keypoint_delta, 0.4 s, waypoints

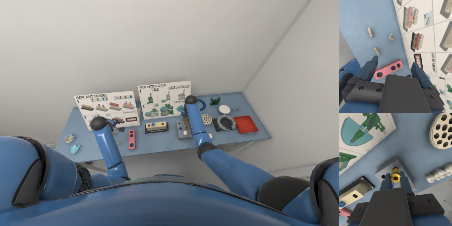R 134 772 462, 0 100 0, 96 0 -27, 26. L -381 706 340, -15 94 31, 35 -24 91, 94. Base. Camera 1717, 0 83 56, 100 0 0

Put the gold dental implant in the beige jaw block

R500478500525500492475500506
